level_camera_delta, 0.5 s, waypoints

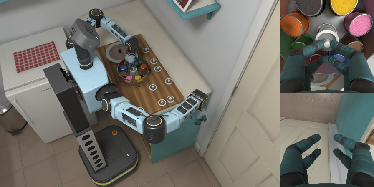R 268 1187 675, 9 99 6, -53 0 85, 26, tips 19 -21 131, 19 21 131, -19 21 131, -19 -21 131. L -105 1247 1132, -9 99 8, -70 0 -71, 10, tips 19 12 131, 19 -13 130, -19 -8 129, -19 9 129. Base. Camera 1337, -3 81 58, 100 4 0

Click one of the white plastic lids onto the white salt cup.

R499499500500500500499t500500499i500500499m500500499r500500499 L500522500500500500490t500496499i500505498m500500500r500500500 B500500500
